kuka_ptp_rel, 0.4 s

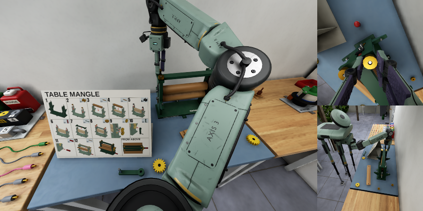R joints 54 121 -79 72 -62 109 -34, 750 -110 275, 0 0 -100, 86 -51 0, 25. Torso joints 598. Base. Camera 237 -15 513, 72 -13 -68, -18 -98 0

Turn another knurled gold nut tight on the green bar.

PTP_REL {A1 -0.08, A2 0.28, A3 -0.39, A4 -0.32, A5 0.22, A6 -0.04, A7 46.78}
GRIP(15.5)
